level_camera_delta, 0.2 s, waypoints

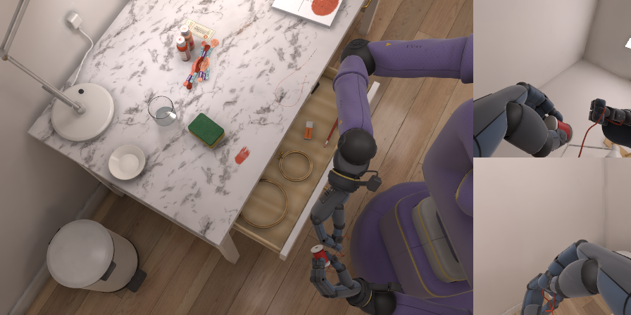R 139 929 144, 29 58 -76, -95 8 -30, 0, tips 17 41 105, 26 40 107, 7 40 107. L 117 999 115, -46 -38 80, 71 38 59, 8, tips 19 -27 105, 26 -50 107, 7 -50 107. Camera 1976, -7 94 34, 100 7 0

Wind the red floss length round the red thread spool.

R480490497505493498500t506537475i500475480m500485491 L500500500500500500492t499486496i500510495m500506497
